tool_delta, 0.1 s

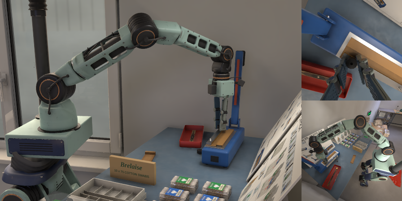R 274 366 1265, 1 100 0, 36 -1 -93, 24. Base. Camera 463, 0 20 98, 100 1 0

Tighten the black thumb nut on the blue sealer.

R500500500500500500490 B500500500
